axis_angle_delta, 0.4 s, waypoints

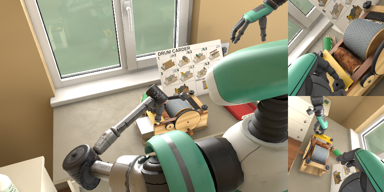R 477 -335 1280, -1 1 -100, 28 96 1, 96, tips 15 -12 123, 21 106 124, 4 106 125, -13 107 122, -28 104 102. L 473 70 995, 0 1 -100, -97 26 0, 12, tips 16 -29 125, 15 -67 125, 6 -45 70, -9 -41 62, -22 -40 57. Base. Camera -216 330 1655, 77 -23 -59, -32 -95 -5

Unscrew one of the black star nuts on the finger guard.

right thumb: 0.0 0.0 0.0
left position: 0.0 0.0 0.0; gripper: 1.5; thumb: -1.4 0.1 0.0; index: 1.2 0.0 0.0; middle: 0.0 0.0 0.0; little: 0.0 0.0 0.0
base: 0.0 0.0 0.0
